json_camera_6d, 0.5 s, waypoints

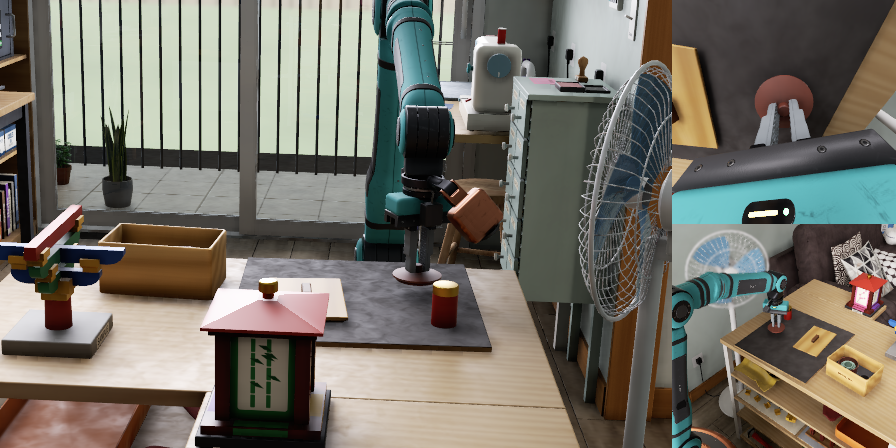R 136 67 1835, -4 96 27, 91 -8 42, 16. Camera 613, 3 -96 -27
{"arm": {"position": [0.136, 0.067, 1.835], "rotation": [-0.422, -0.257, 0.869, 0.906, -0.082, 0.416], "gripper": 0.016}}

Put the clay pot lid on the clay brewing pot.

{"arm": {"position": [0.075, 0.008, 1.824], "rotation": [-0.418, -0.258, 0.871, 0.908, -0.082, 0.411], "gripper": 0.008}}
